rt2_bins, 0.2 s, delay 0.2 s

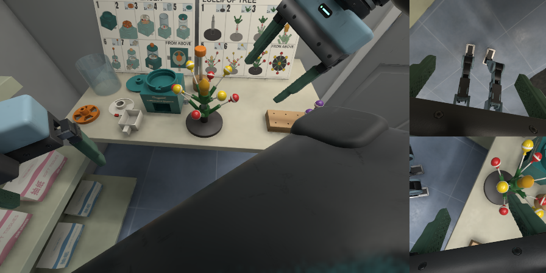R 322 -268 283, 30 36 -88, 95 0 32, 80. L 363 104 221, 0 0 -100, 0 -100 0, 110. Base. Camera 169 -39 455, 48 -31 -82, -54 -84 0

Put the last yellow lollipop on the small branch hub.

1 128 128 128 128 128 128 69 128 128 128 128 128 128 0 128 128 128
